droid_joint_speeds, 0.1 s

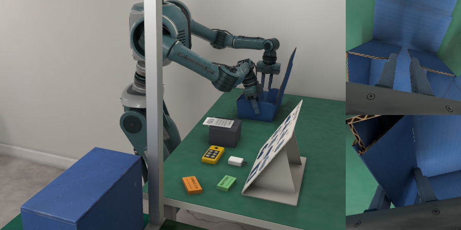R joints 63 6 -89 84 44 -85 94, 470 41 49, 34 -4 -94, 22 98 4, 35. L joints 55 39 -56 83 63 -97 -68, 510 258 89, -3 1 -100, 98 -22 -3, 23. Torso joints 438. Base. Camera 382 -1747 753, -15 91 -39, 99 17 0

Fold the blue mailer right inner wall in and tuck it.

[-0.08, 0.02, -0.02, -0.06, -0.06, 0.10, -0.01, 0.91, 0.02, -0.01, 0.00, -0.02, 0.01, -0.02, -0.01, 0.76, 0.000, 0.000, 0.000, 0.00]
